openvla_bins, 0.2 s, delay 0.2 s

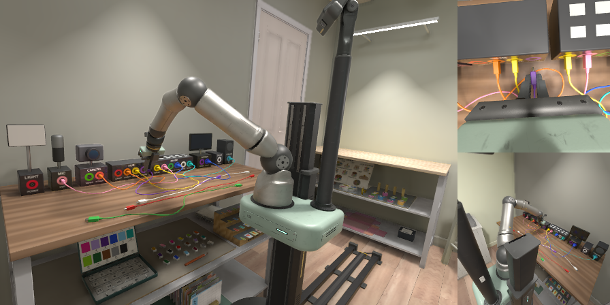R -400 78 1187, -35 82 45, 70 -9 71, 11. Base. Camera 364, 6 -98 -17

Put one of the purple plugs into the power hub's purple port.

128 128 128 128 128 128 0 128 128 128
